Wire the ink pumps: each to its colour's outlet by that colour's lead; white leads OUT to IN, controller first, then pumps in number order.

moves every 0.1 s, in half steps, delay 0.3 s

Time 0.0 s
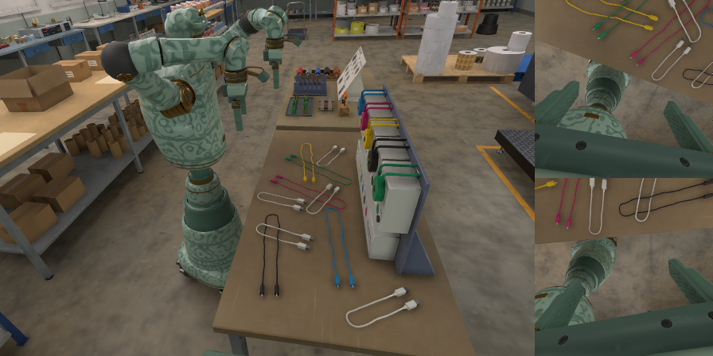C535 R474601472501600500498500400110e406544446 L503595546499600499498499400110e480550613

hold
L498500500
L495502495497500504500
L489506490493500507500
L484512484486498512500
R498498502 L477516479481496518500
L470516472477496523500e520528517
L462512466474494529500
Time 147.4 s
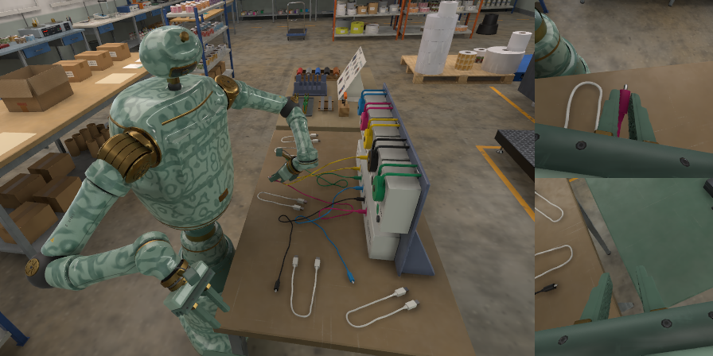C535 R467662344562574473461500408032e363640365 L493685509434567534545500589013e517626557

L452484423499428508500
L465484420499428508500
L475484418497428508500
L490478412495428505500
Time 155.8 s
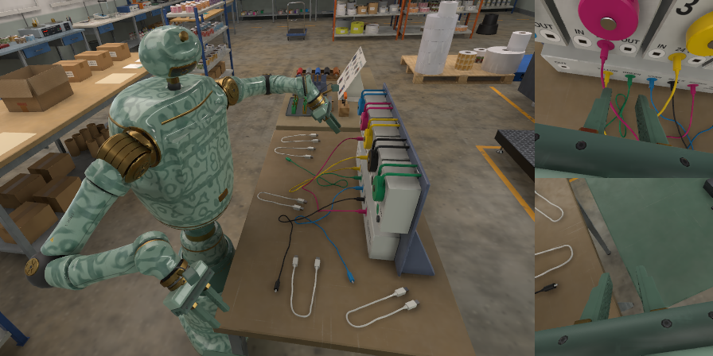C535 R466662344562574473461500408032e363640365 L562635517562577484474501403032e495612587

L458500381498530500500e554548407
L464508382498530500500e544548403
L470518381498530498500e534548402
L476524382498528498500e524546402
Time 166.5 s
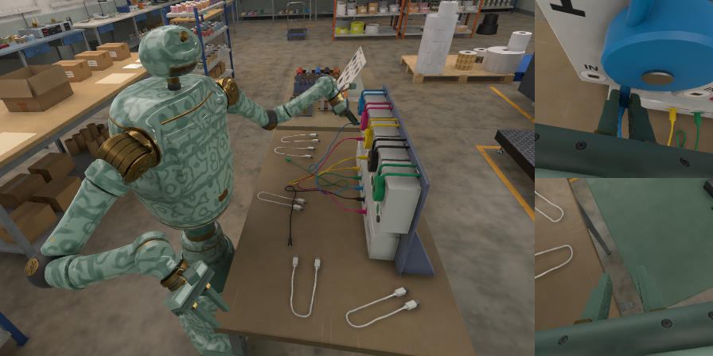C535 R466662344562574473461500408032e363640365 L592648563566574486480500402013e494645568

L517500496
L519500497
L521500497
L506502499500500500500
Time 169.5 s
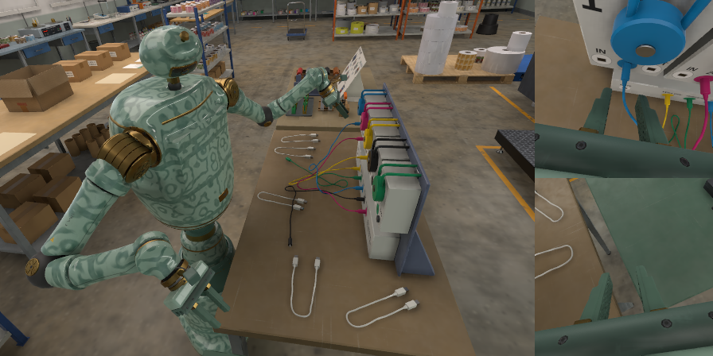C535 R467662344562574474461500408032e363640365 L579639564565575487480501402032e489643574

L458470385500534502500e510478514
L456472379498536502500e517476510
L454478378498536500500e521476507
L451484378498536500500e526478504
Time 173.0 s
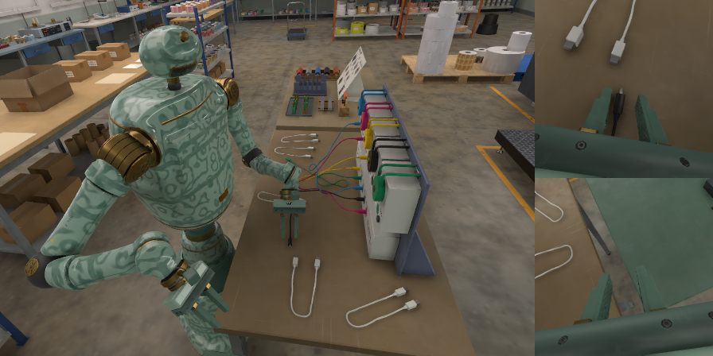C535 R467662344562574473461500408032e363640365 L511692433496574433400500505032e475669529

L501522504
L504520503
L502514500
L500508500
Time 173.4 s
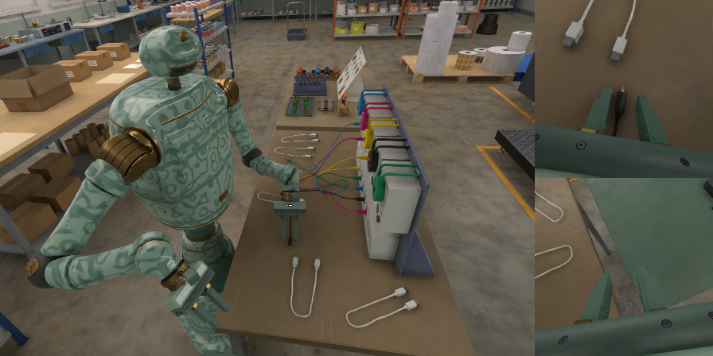C535 R467662344562574474461500408032e363640365 L511695433496574433400500505032e475670529

hold
hold
L500500500500502500468
hold
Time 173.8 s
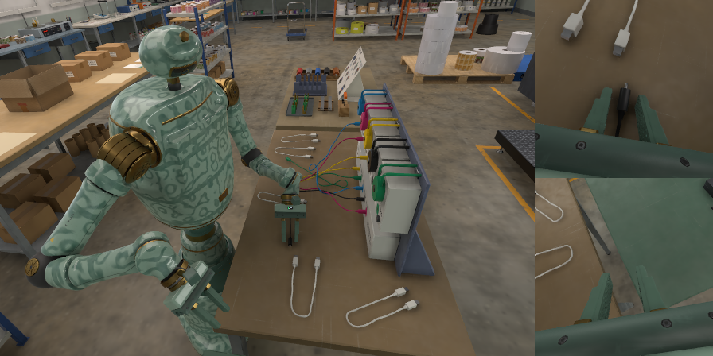C535 R467662344562574474461500408032e363640365 L511698433496574433400500505032e474670529

hold
hold
hold
hold
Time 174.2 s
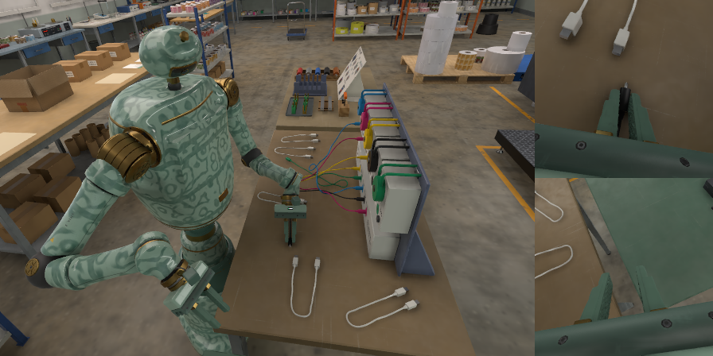C535 R467662344562574473461500408032e363640365 L511698433496574433400500506013e474670529

hold
hold
L500498502
L497498504
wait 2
L500500500
hold
L500494500
L500484500
L500464500500498500500
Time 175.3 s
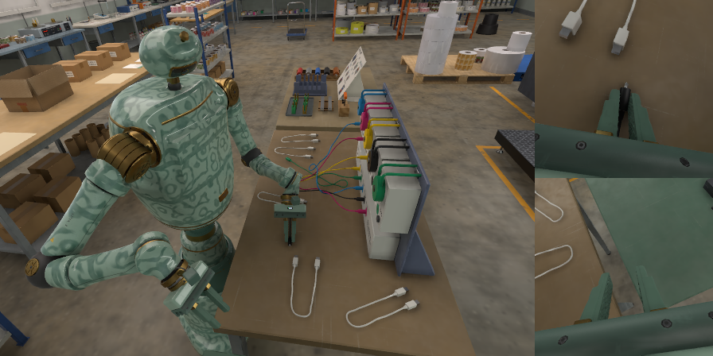C535 R467662344562574473461500408032e363640365 L511698434496574433400500506013e474670530

L500442502500496500500
L491426507500488500500e500500500
L484414514500476500500e484504498
L487410520500460500500e473508492
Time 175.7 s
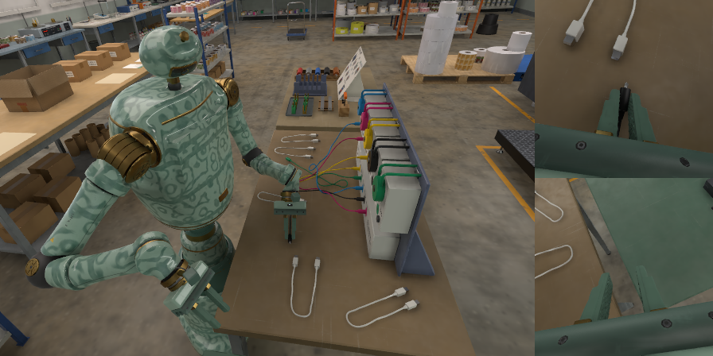C535 R467662344562574473461500408032e363640365 L511693434497574433400500505013e475669530

L500410528500446500500e469510479
L524416532500438500500
L548420533502432500500
L566426535502432500500
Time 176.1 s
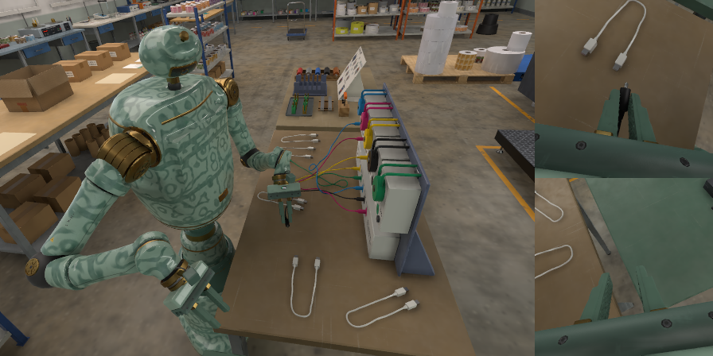C535 R466662344562574474461500408032e363640365 L509676437511574434401500484013e473670529

L573428539502432498500
L581434542502432498500
L589438545500432498500
L599446542500434500500e533470420
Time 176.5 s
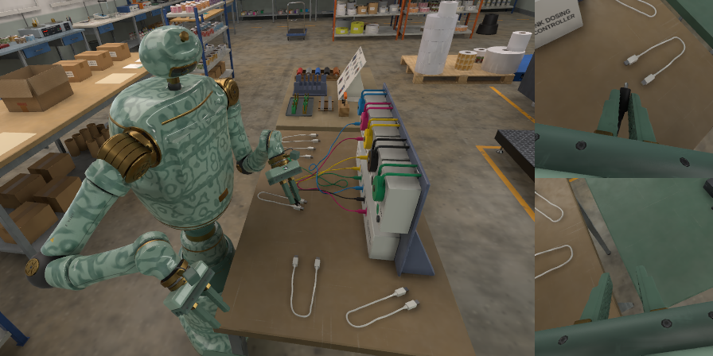C535 R467662344562574473461500408032e363640365 L519660445539574446419500441013e470671519

L606454539502438500500e552464435
L612468534502446498500e566462459
L612482524502456498500e575466486
L605498513500470498500
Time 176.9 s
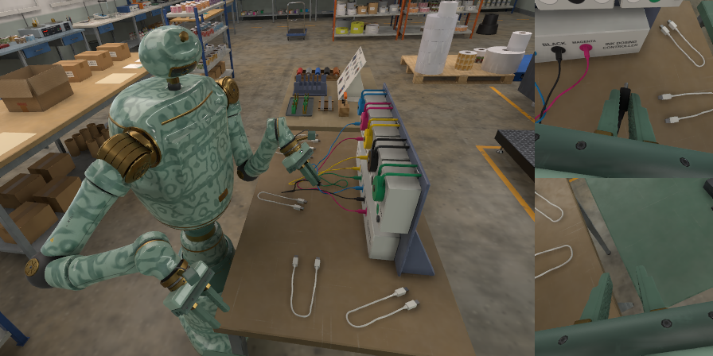C535 R466662344562574473461500408032e363640365 L537648454559575469455499411013e473667500

L594510503500482498500
L579518497
L564520493500498500500
L543516494
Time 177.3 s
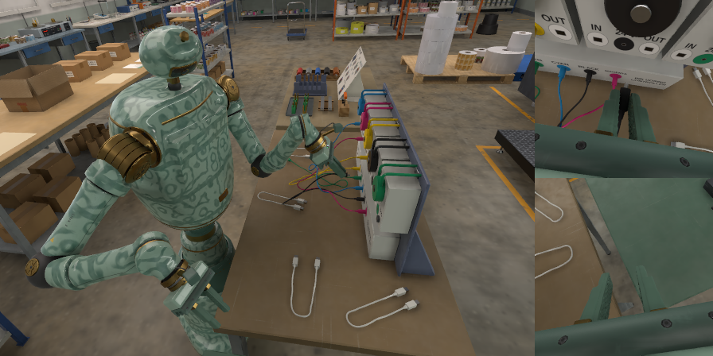C535 R467662344562574473461500408032e363640365 L560645458565575488481500402013e487659496

L523510495
L508504497
hold
hold
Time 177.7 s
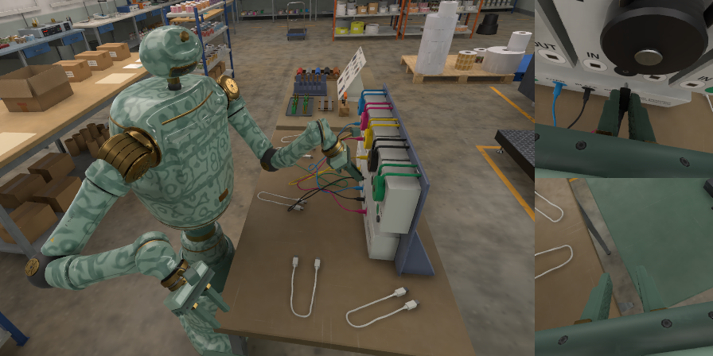C535 R467662344562574473461500408032e363640365 L571648457565575489484500401013e496656500

hold
L502502502
L505506505500498498500
L507508507
L508506503
L508502499
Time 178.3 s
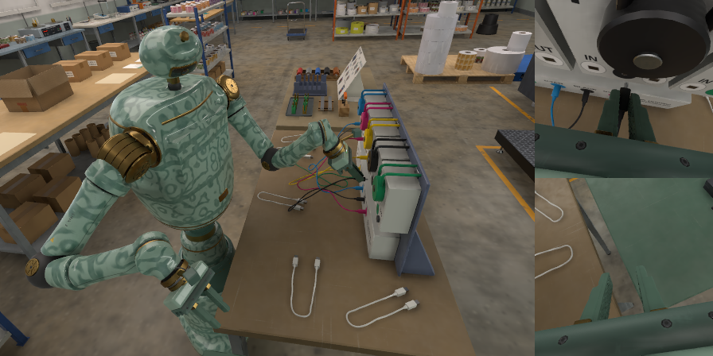C535 R467662344562574474461500408032e363640365 L572649457566575489483500401013e497655500

L510498497
L510498499
L510500499
L510500499
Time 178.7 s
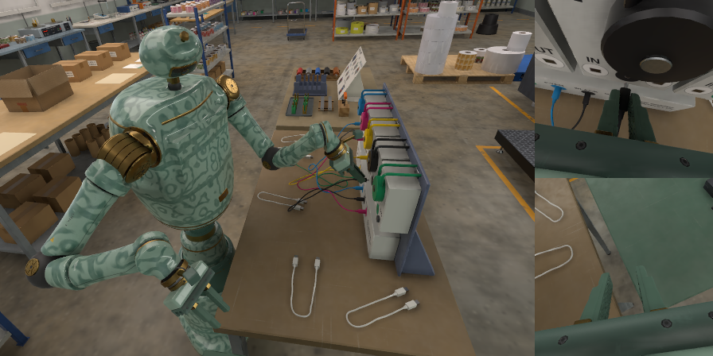C535 R467662344562574473461500408032e363640365 L574650457566574490484500401013e498655502

L510498499e511494508
L510498499
L512498498
L514498498
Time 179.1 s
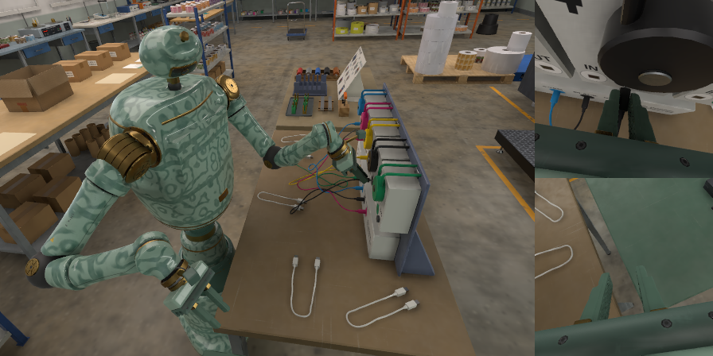C535 R467662344562574473461500408032e363640365 L576650457566574489484500401013e499654502

L516500498
L520500499
L518500499
L502500500500500500500
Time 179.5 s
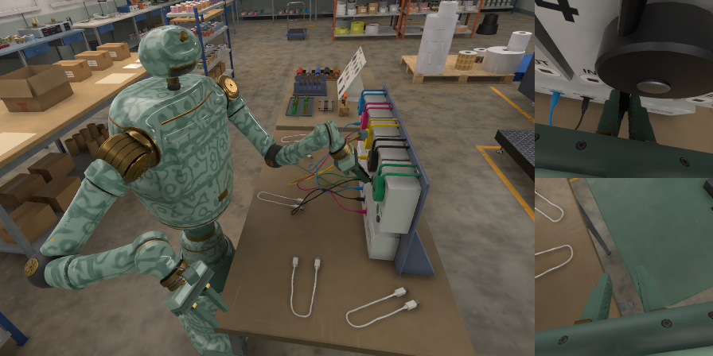C535 R466662344562574473461500408032e363640365 L577650457565575490484500401013e501653502

L502500500498500498500
hold
hold
hold
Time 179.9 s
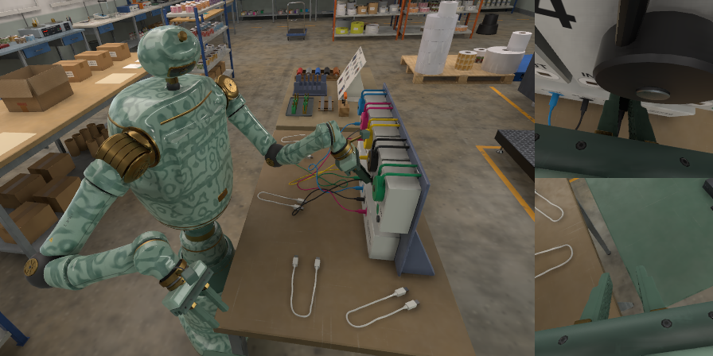C535 R466662344562574473461500408032e363640365 L578650456565575490484500401013e501653502

hold
L502500500
hold
hold
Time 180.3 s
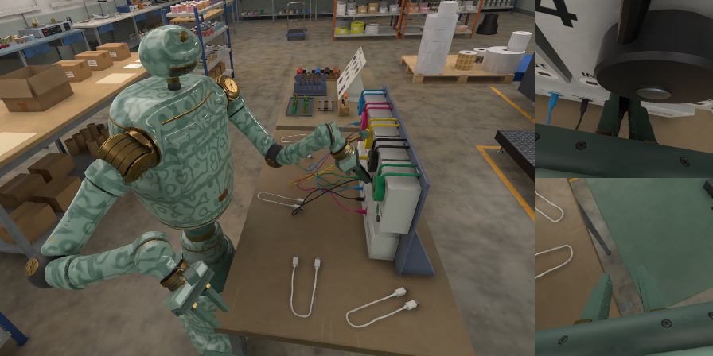C535 R466662344562574473461500408032e363640365 L578650456566574489484500401013e501653503

hold
L500500500
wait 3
L500500500500500500519
hold
L502498500
L498494500
L492488501
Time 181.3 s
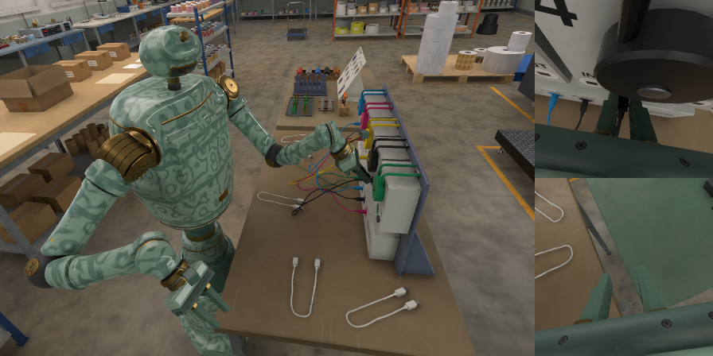C535 R467662344562574473461500408032e363640365 L578650456566574489484500401030e501653503

L477476505
L461464507
L438458509
L419460513500502500500
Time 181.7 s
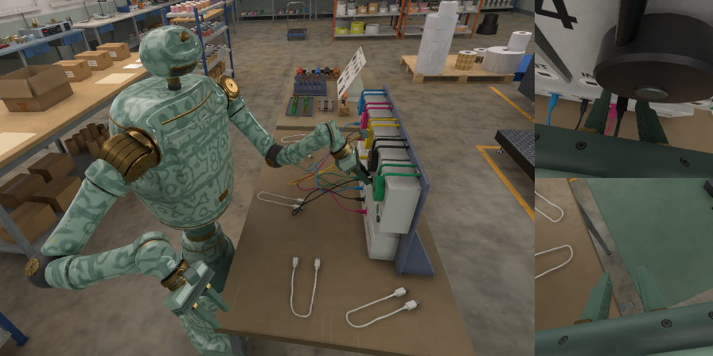C535 R467662344562574473461500408032e363640365 L578649456566574489484500401032e501653502

L411472518500512500500e442524470
L415486518500524500500e441528486
L429504516500540502500e452530509
L443518514500554502500e464528529
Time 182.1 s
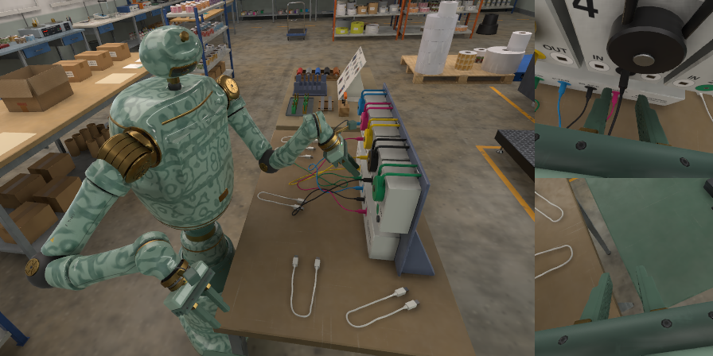C535 R467662344562574474461500408032e363640365 L566642458566574488483499401032e493656495

L449524515500564502500e468528538
L449526519500568502500e471524532
L446526523500568502500e483522552
L442526524498566500500e506522600
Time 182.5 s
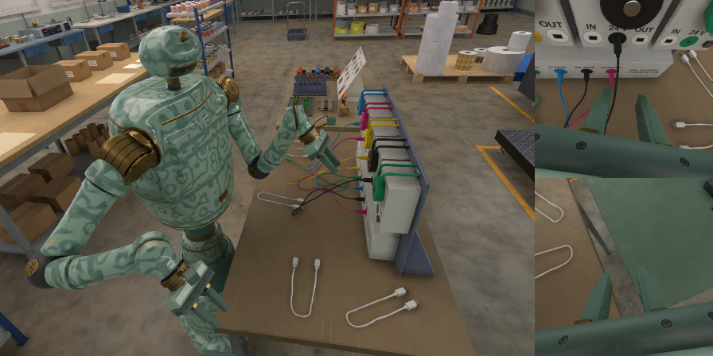C535 R467662344562574474461500408032e363640365 L550642461561574471458500409032e483662497

L439526530498566500500e520514644
L438528538500568502500e520502658
L435526543499568504500e511490641
L435526545499568504500
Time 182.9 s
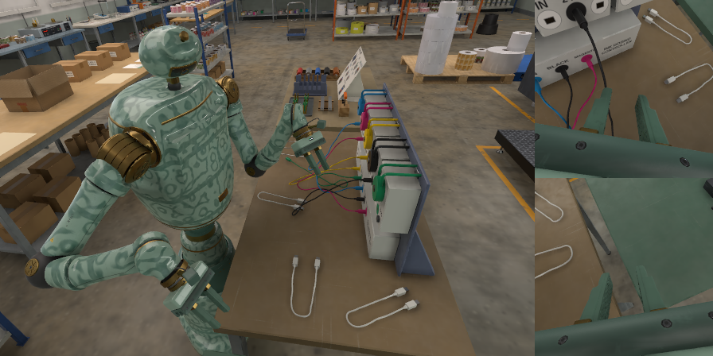C535 R466662344562574474461500408032e363640365 L539647465541574447421500439032e480667510

L436526550498568502500
L438526554498568502500e487484577
L441526560498568502500e491478578
L444524565500568502500e499464591
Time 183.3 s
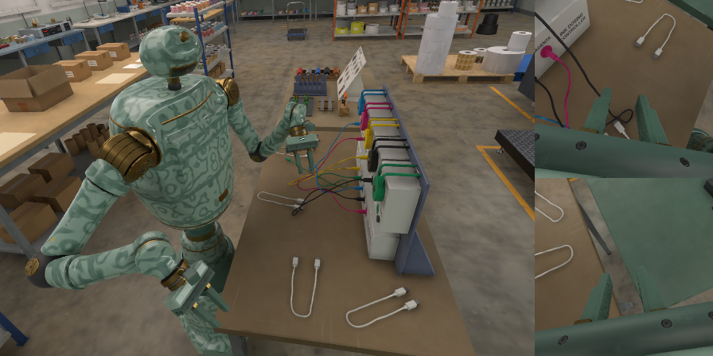C535 R467662344562574474461500408032e363640365 L526652473512575434401500483032e482666537

L448524571500568500500e506446604
L451526578500568500500e510434604
L456526583500566502500e513430593
L462526586500568502500e519424583
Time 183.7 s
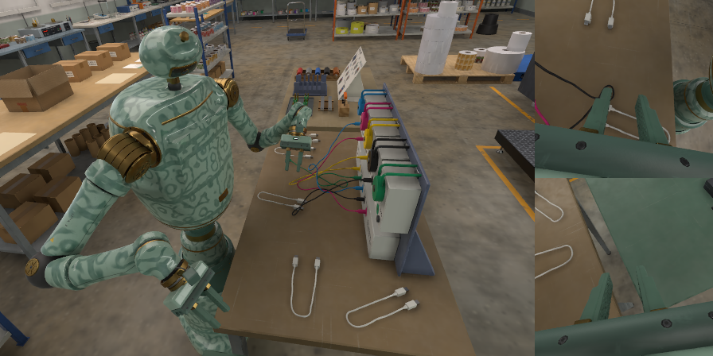C535 R467662344562574474461500408032e363640365 L514658485480574436405500531032e479662554

L470524587500566502500e524416574
L475524589500566500500e530410563
L483524593500566500500e531412551
L490524598500568500500e533416537
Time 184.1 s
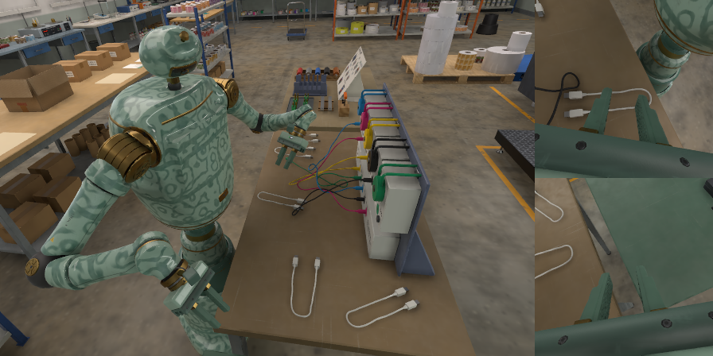C535 R467662344562574474461500408032e363640365 L505663501452575454430500572032e482648573

L499524597500568500500e533424525
L504524598500568500500e528436516
L511524596498566500500e523450509
L519524596498566500500e517460506
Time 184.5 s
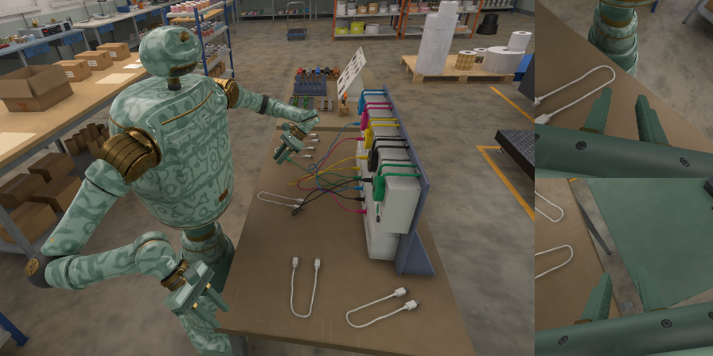C535 R467662344562574473461500408032e363640365 L501668520436574481472500596032e488630584

L525524594500566500500e516468502
L531524593500568498500e512474502
L538524590500568498500e506480503
L543526585500566500500e501486504
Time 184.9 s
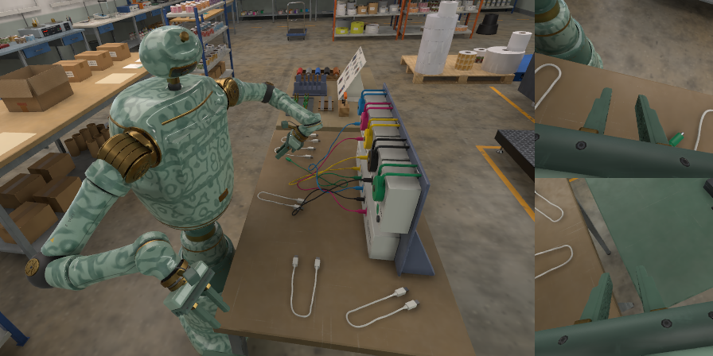C535 R467662344562574473461500408032e363640365 L503674540434574512519501598032e493618587

L540532574500558500500e498498502
L534542559500548498500e492514501
L521554537500532498500
L510560516500516498500
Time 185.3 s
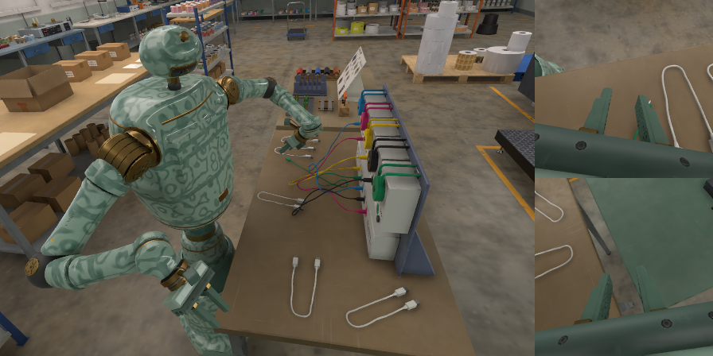C535 R467662344562574473461500408032e363640365 L510679559447574541562501578032e494614587

L504546503
L500526498
hold
hold
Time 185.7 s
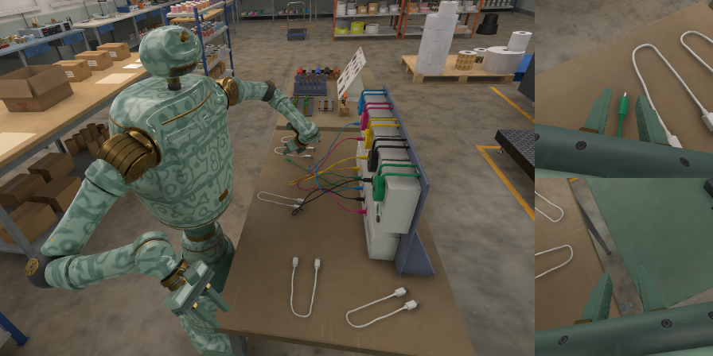C535 R466662344562574473461500408032e363640365 L515689568459574553579500561032e493619587

L500500498
hold
hold
hold
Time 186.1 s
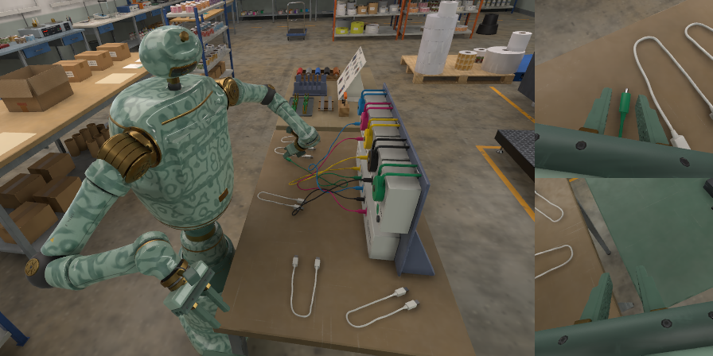C535 R467662344562574473461500408032e363640365 L515693568460574554580500560032e492622586

L502502502
L503508505498498500500
L503516506
L503520506500498500500
L501520504
L500520502
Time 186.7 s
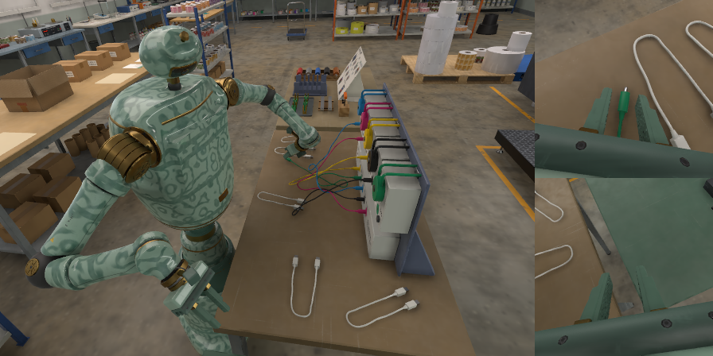C535 R467662344562574473461500408032e363640365 L516694569459575552579500561032e492622586

L498514500
L500506500
L500502500
hold
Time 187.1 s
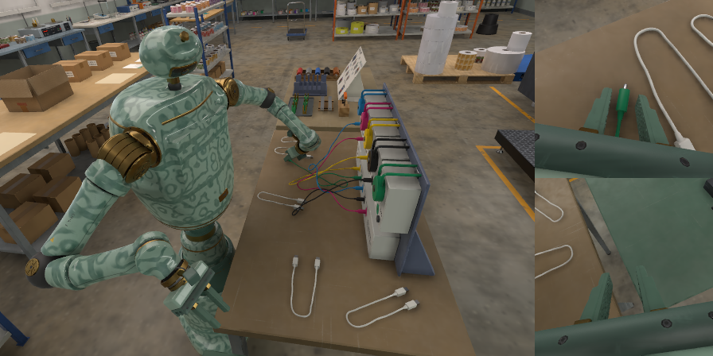C535 R467662344562574474461500408032e363640365 L516698569459574552579500562032e492625585

hold
L500500500500500500468
hold
hold
hold
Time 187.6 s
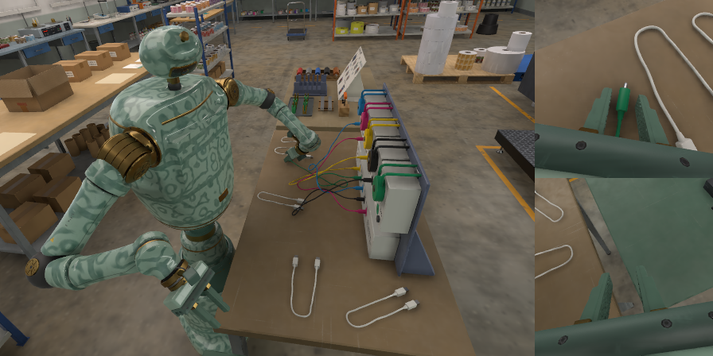C535 R467662344562574473461500408032e363640365 L516699569459575553579500562032e491626584

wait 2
L500494500
L500484500
L500464500
L498448498500496500500
L490438484500486500500
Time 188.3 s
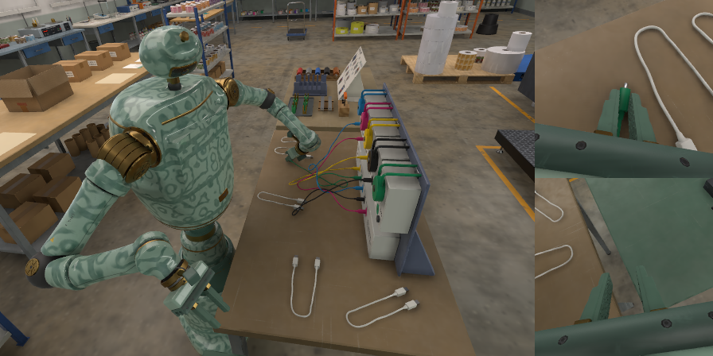C535 R467662344562574473461500408032e363640365 L516698569459575552579500562013e491626584

L482438467500474500500
L469446447500456500500
L461452430500442502500
L463458420500436502500
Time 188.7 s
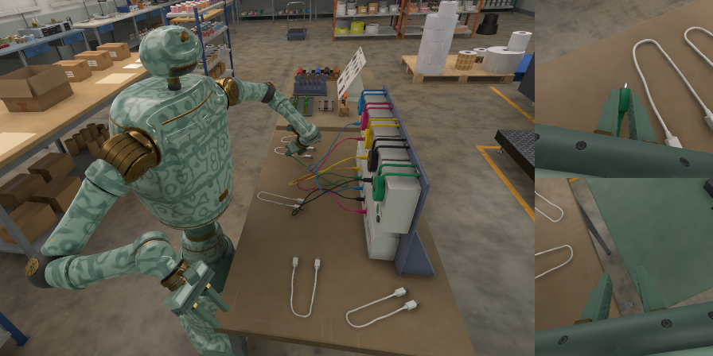C535 R467662344562574473461500408032e363640365 L515689568457575551576500564013e493618587

L470462415500434500500
L480466412500434500500
L490466410500434502500
L497468409500434502500
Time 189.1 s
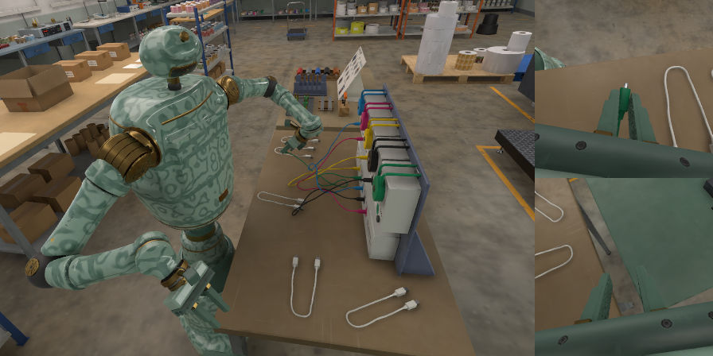C535 R467662344562574473461500408032e363640365 L508678555442575532548500588013e495613587

L501470407500434500500
L505472406500432500500
L509472406498432500500
L513474407498434500500
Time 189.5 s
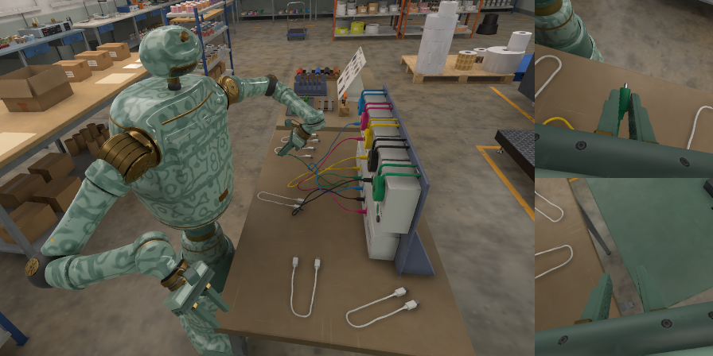C535 R467662344562574473461500408032e363640365 L506671537433575503504500600013e496611587

L517474409500434500500
L519474408500432500500
L521474408498432498500
L523474408498434498500
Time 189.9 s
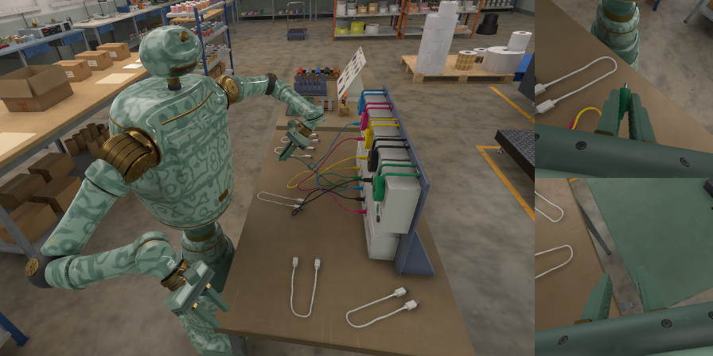C535 R467662344562574473461500408032e363640365 L507666518439575473459500591013e496610587

L525474411498434498500
L529474411500434500500
L531476411500434500500
L531476411500434498500
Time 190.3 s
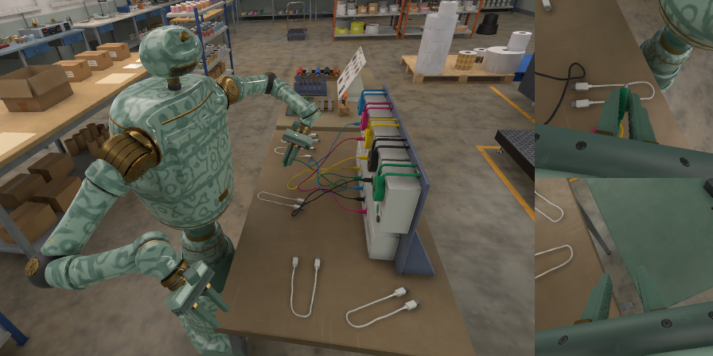C535 R467662344562574473461500408032e363640365 L511660499458575448422500562013e495609588

L533476412500434498500
L535474412498434498500
L534476414498434498500
L536476416500434498500
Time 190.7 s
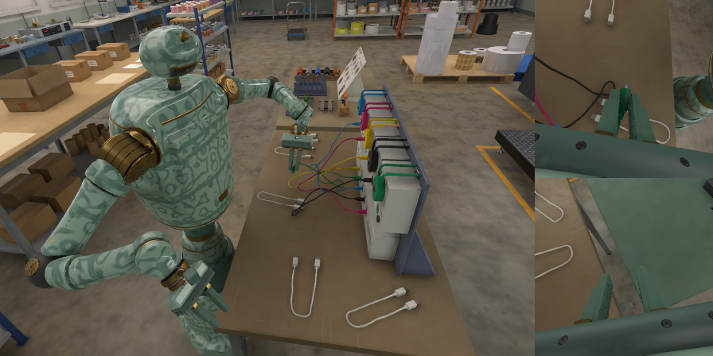C535 R467662344562574473461500408032e363640365 L516656481486575436402499521013e499614584

L540476417500432498500e555564381
L542476415498432498500
L542476415498434498500
L544478419501434496500
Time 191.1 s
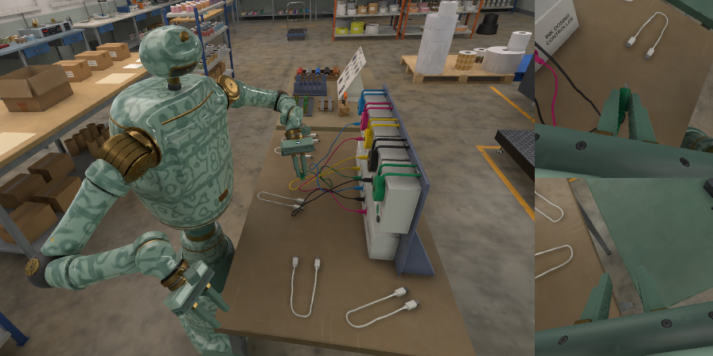C535 R467662344562574473461500408032e363640365 L524651464516575436403499474013e509626569

L546480420501434496500
L556482419501434496500
L564486418500434498500
L570490421500438498500
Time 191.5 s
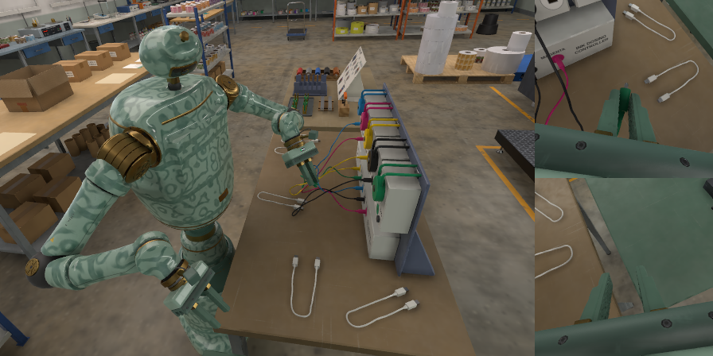C535 R467662344562574473461500408032e363640365 L533647448544575451426499433013e519634540

L571494427501444496500
L570502445499460496500
L570510463498476498500
L568518479
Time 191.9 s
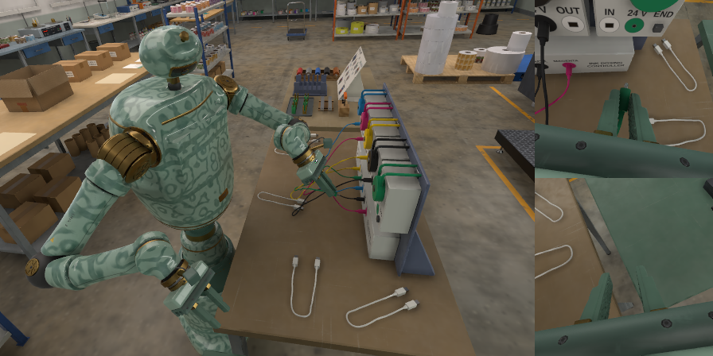C535 R467662344562574473461500408032e363640365 L546645431561575476464500407013e521631510

L560518488
L543512494500500498500
L523506495
L508502497
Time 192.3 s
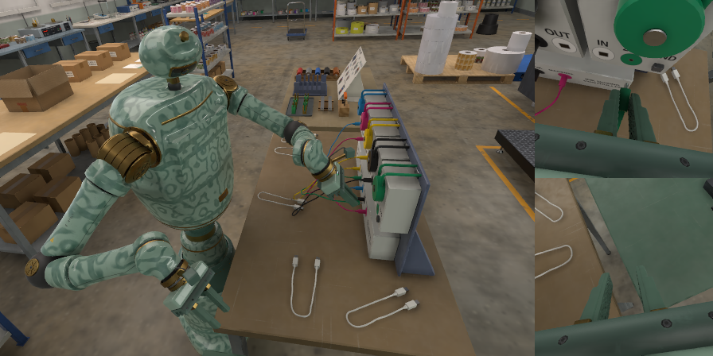C535 R467662344562574473461500408032e363640365 L560647423565575489483500401013e520626497

hold
hold
hold
hold
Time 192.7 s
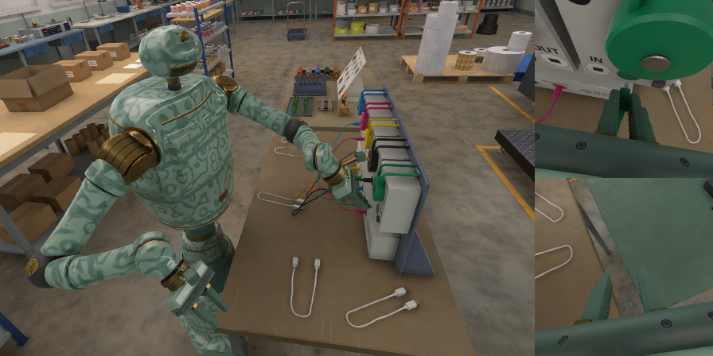C535 R467662344562574473461500408032e363640365 L566649421566575489483500401013e520625497

L500504498498498500500
L503506496
L505508495500498498500
L507504495
L508500497
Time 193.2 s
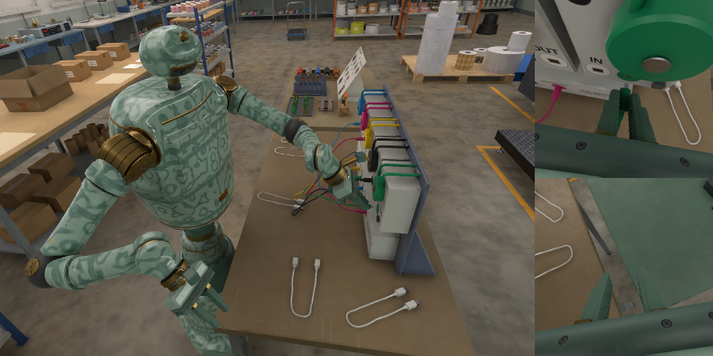C535 R467662344562574473461500408032e363640365 L567649421566575489484499401013e520625497

L510498499
L510498499
L510498499
L510498497
